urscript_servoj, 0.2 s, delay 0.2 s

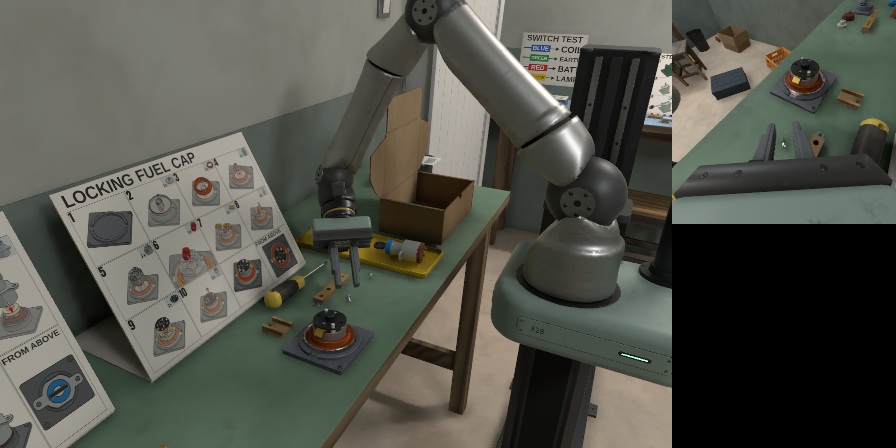R joints 96 42 6 115 39 66 23, 172 -353 844, 63 48 -62, 60 -80 -1, 23. Torso joints 487. Base. Camera 915 37 1327, -80 -44 -40, -49 87 1
servoj([1.6754, 0.7295, 0.1053, 2.0041, 0.6725, 1.1523, 0.4072])
rq_move(203)
set_torso([0.487])
set_base([0.000, 0.000, 0.0000])

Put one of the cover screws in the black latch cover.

servoj([1.7073, 0.7792, 0.1076, 1.9597, 0.6545, 1.2242, 0.3695])
